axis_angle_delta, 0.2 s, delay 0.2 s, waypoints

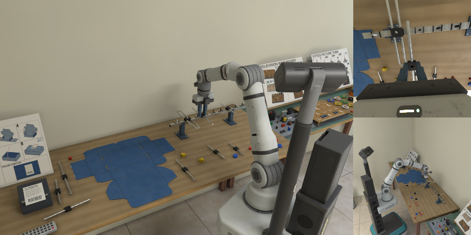R 570 -201 175, -1 1 -100, -32 -95 0, 21. Base. Camera -330 1009 1003, 58 -65 -49, -74 -68 2

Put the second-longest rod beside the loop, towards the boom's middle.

position: 4.5 -3.0 -0.2; rotation: -0.46 -0.41 -0.79 0.7; gripper: 1.0
base: 0.0 0.0 -0.1
